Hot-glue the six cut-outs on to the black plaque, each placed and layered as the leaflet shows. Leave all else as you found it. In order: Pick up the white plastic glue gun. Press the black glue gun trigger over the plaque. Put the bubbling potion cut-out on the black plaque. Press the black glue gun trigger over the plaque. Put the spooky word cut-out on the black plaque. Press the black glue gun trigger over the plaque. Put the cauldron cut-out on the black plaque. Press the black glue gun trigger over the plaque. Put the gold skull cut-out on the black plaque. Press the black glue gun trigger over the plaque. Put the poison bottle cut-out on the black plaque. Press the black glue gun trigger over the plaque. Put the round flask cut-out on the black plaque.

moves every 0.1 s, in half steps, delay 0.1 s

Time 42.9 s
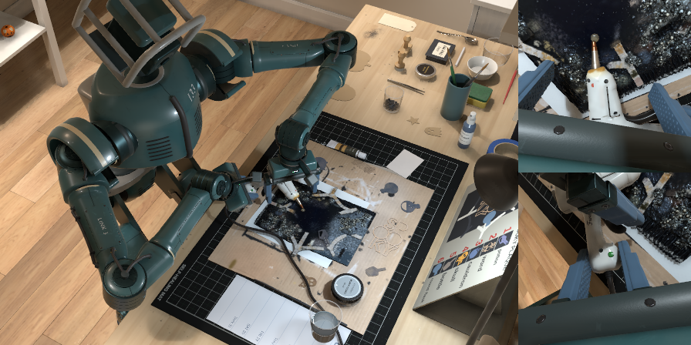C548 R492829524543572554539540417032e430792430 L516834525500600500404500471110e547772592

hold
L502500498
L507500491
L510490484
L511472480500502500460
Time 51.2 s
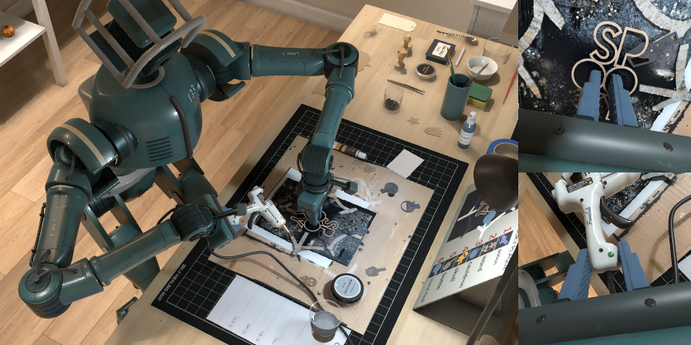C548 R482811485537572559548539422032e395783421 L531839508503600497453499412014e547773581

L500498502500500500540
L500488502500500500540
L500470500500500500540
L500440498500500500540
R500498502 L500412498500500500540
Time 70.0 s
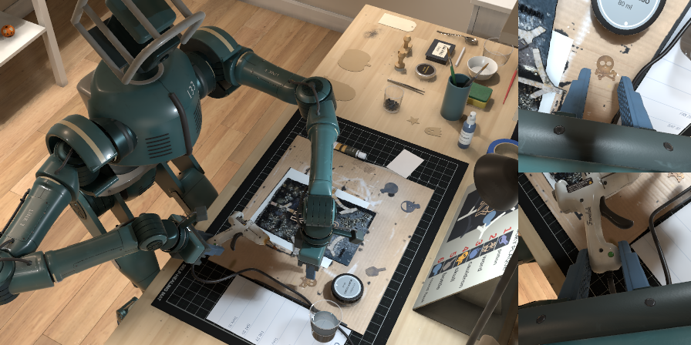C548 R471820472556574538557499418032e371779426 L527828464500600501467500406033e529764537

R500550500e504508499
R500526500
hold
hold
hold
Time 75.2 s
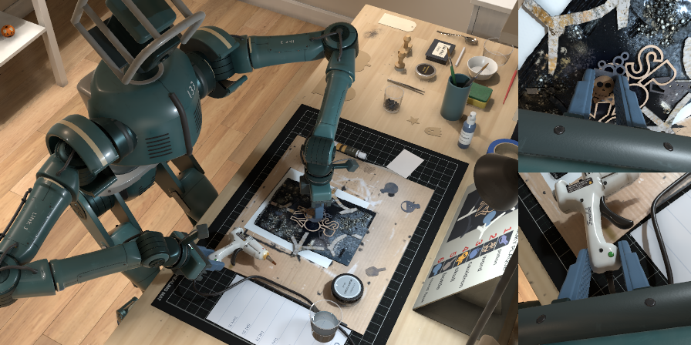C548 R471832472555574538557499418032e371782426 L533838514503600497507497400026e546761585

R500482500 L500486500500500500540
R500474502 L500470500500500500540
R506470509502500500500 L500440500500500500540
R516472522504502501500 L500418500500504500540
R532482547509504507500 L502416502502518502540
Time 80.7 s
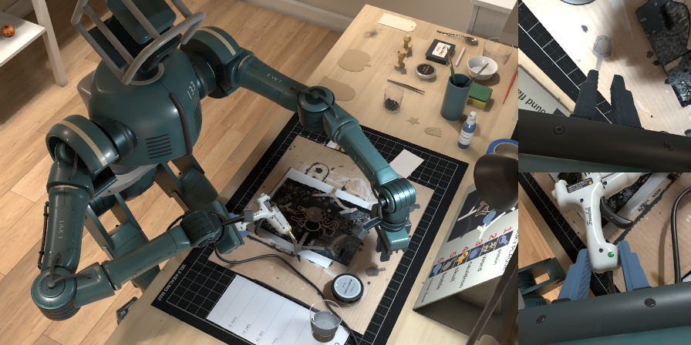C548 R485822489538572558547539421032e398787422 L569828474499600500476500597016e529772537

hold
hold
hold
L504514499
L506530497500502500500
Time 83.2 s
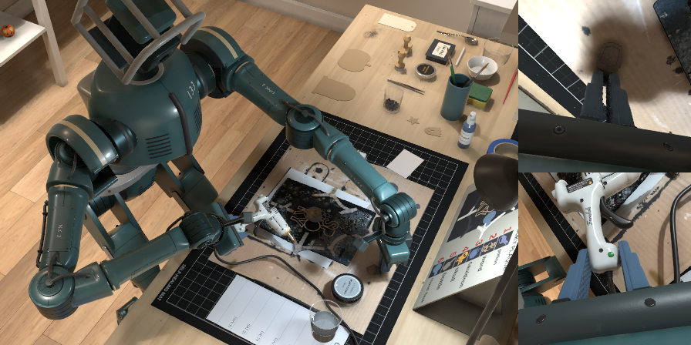C548 R485822488537572558548539421032e398786422 L571838473500600499479501598006e523779530

L491478522e555472560
L485482531
L479490546500502500500
L477492557
L469494570500504500500
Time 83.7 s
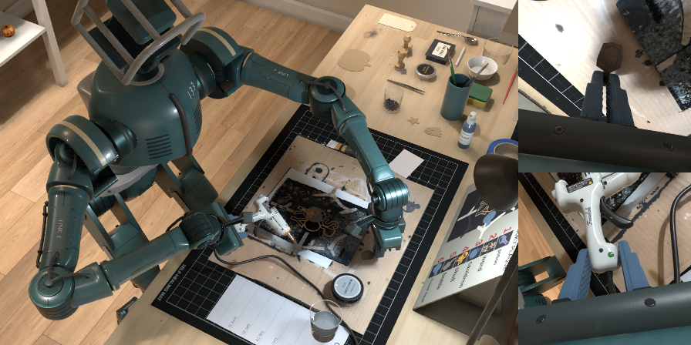C548 R485822488537572558548539421032e398786422 L567834481501600500481500598006e537773548

L462496586500506502500
L455498597500506502500
L453498605500506502500
L454500601500506502500
L460504588500504502500
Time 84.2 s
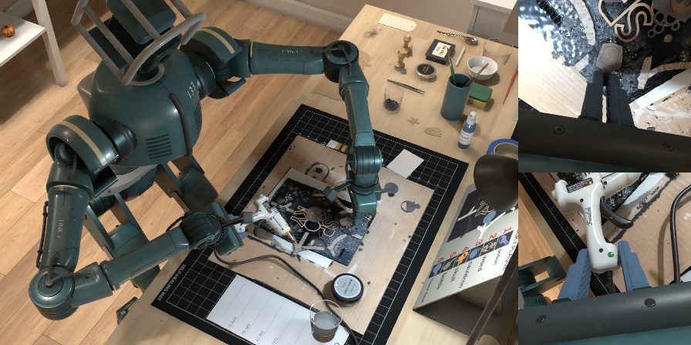C548 R485822488537572558548539421032e398786422 L555833506500600499485501599006e546768577

L470508564502504500500
L484510535
L494508515
hold
hold
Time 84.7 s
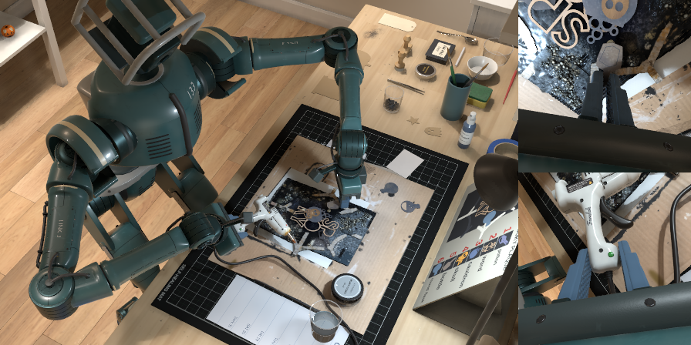C548 R485822488537572558548539421032e398786422 L549835518500600500488500599006e547769592

hold
L500504500502498498500
L500508500503498493500
L500514498503498491500e500492488
L502514498503498491500e500494488
L500512500
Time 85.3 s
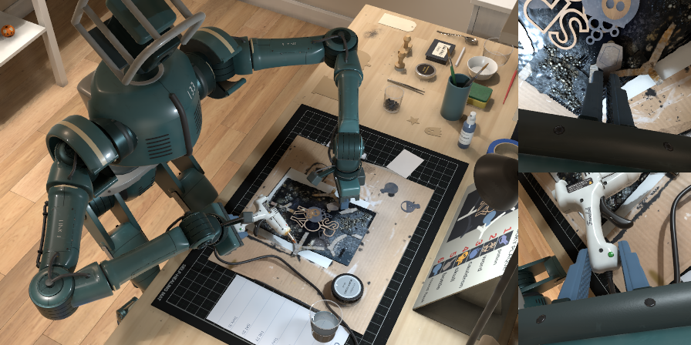C548 R485822488537572558548539421032e398786422 L549837518504600502486499599006e547768590

L498510502
hold
hold
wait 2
L500500500500500500510
L500500500500500500507
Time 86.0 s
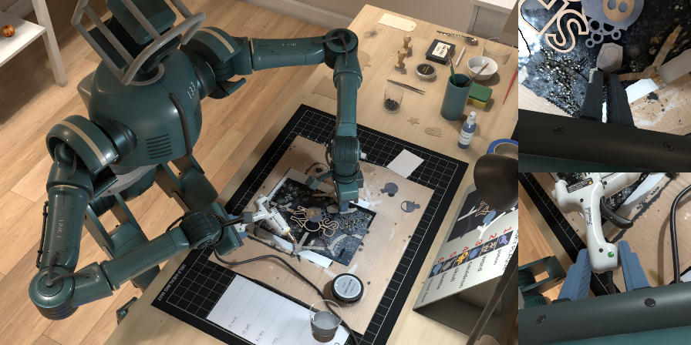C548 R485822488537572558548539421032e398786422 L549839518506600503486498599006e547769590

hold
hold
L500498500500500500540
L500486500500500500540
L500470500500500500540
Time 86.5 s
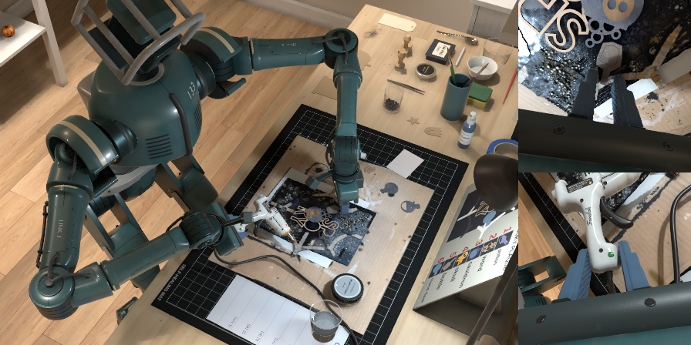C548 R485822488537572558548539421032e398786422 L549838518506600503486498599023e547769590

L500440500500500500540
L498416498500496500540
L490412491500482502540
L479428483497464505540
L463456474495440505540
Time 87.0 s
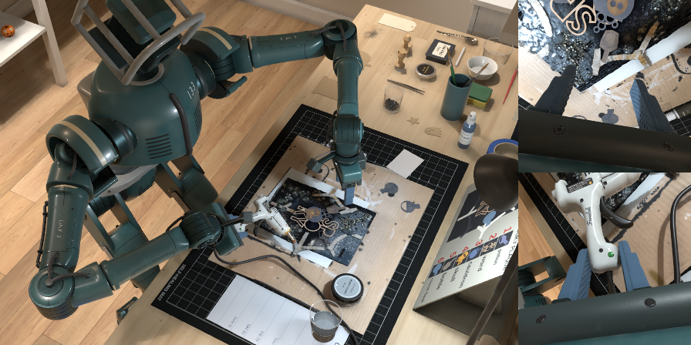C548 R485822488537572558548539421032e398786422 L548820517505600503477499597068e546762590

L450482466495418505537e497482472
R503498504 L445498461494406503500e496482464
R505500507 L445500461496402501500e495484460
R513500516500502498500 L445500463498402500500e495488456
R518500525500504498500 L445500461498404500500e492486453
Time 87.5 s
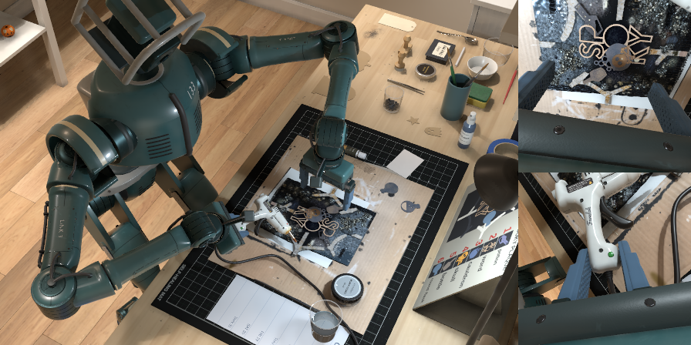C548 R485822489537572558548539421032e399786422 L536816508500600500419500558109e545757582

R521502531502504500500 L445502461498404498500e488482451
R524502532502504500500 L447500462498406498500e486482454
R521500527 L457500471500422500500e487484462
R514498520500502498500 L468500479500444500500
R508498511 L484500489498470500500
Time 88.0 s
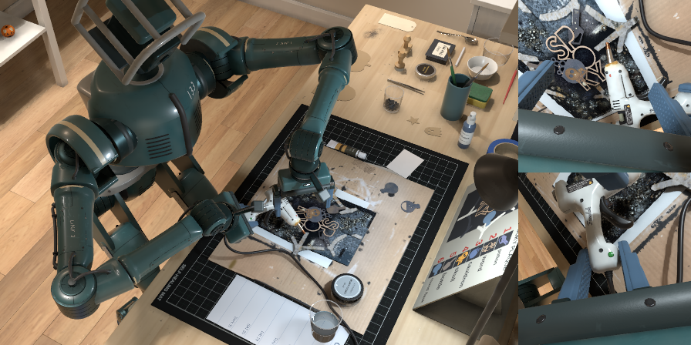C548 R491823497539572557545539420032e408787423 L521816498500600500404500473110e542753570

hold
R500500500 L500500500500498500500
hold
hold
R496512503 L498520502
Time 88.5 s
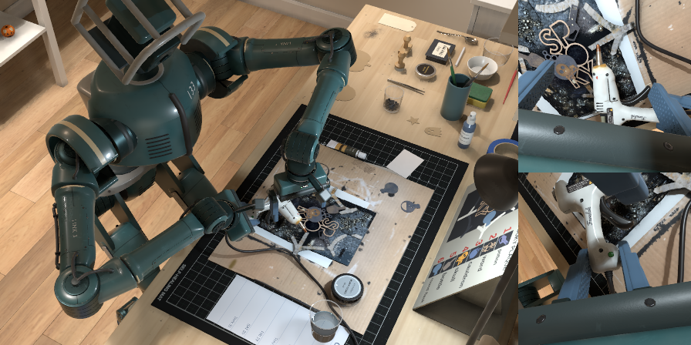C548 R492823498540572557545539419032e410787423 L519816497500600500407500464110e542752568

R492524503 L496544503
R492528501 L494570503
R496524501 L493582505
R498516500 L491566508
L491540510
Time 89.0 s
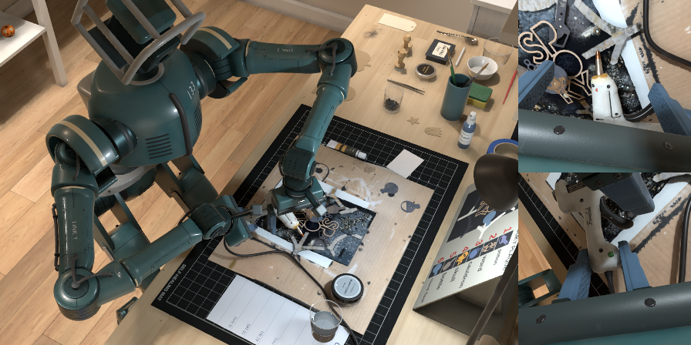C548 R491829499540572557545539419032e408790424 L518832498500600501407500465110e543758566

R500500500 L492516512
L490500514
L488492514
L490492512500502500500
hold
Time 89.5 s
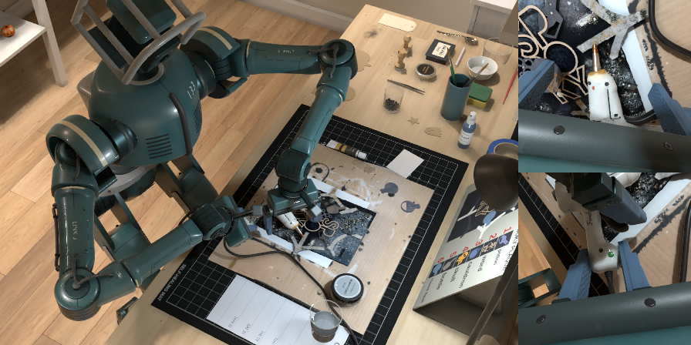C548 R490829499539572557545539420032e408790424 L516834501500600500407500464110e544760567

L497498505
hold
hold
hold
L504500497
L507498491
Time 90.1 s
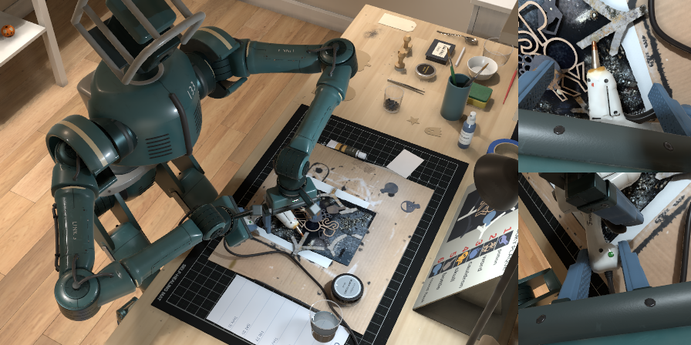C548 R490829499539572557545539420032e408790424 L515834501500600500407500464110e544760568

L510486486
L511466484500502502460
R502494500 L515442491500506502460
R500486498500500498500 L525432506500514500460
R491474485495498493500 L547448525500530500460
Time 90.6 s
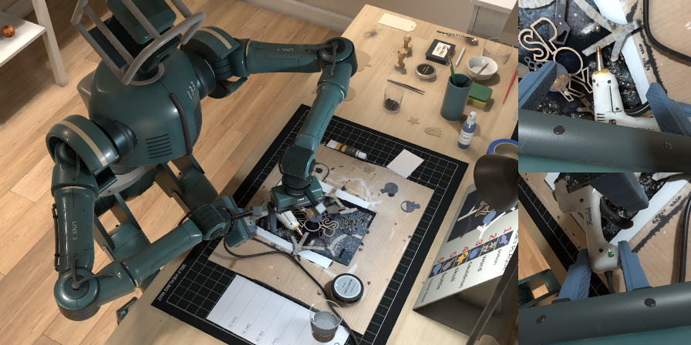C548 R491829499540572557545539419032e408790424 L518827499500600500406500466100e543758567

R480470467488496488500 L570476541500544500460e510496559
R466476441478494479500 L588498552500556502466e512508569
R454488421469492475500 L597510559502564502500
R453504417469490473500 L599516560502566500500
R459520428474490476500 L601518560500566500500
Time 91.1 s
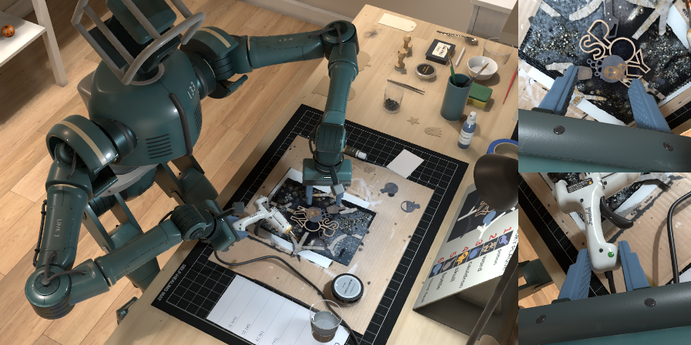C548 R485824489546574549551522417032e393785422 L535821508499600500400499502059e546758583

R472536452481494483500 L601516560500568500500
R486542476490498491500 L602516562502568500500
R496530490 L600516562502568502500
R500514498500500498500 L597516559500566502500
R500506500 L588514552500558500500e497508521
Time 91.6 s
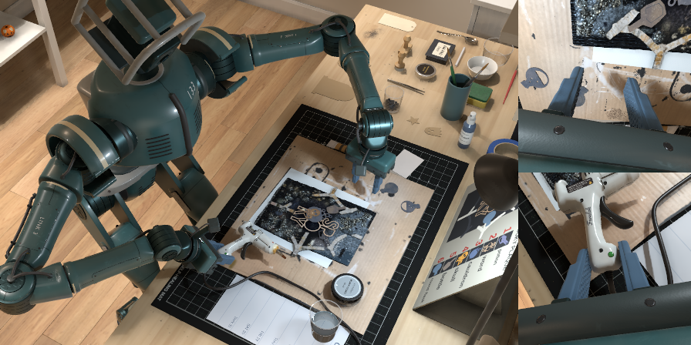C548 R477831475555574538558499418032e378786424 L563825525500600500420500561048e546764598

R500502500500500500500 L572510545500548500500e498502512
L545506527500532500500
L523504514500518500500
L509502505
hold
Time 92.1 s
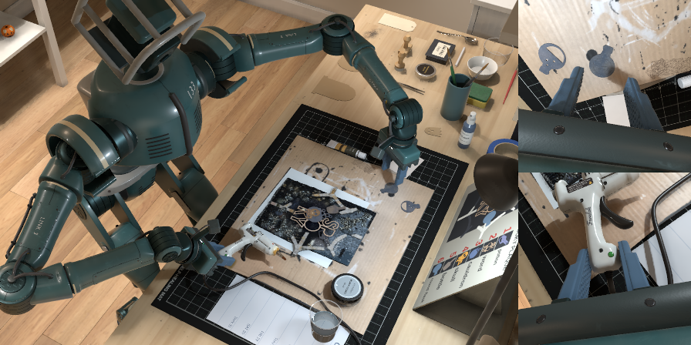C548 R477832475555574538558499418032e378786424 L582828536499600500454500589048e546766601

hold
L502514500
L502530500
L502544498
L502548498
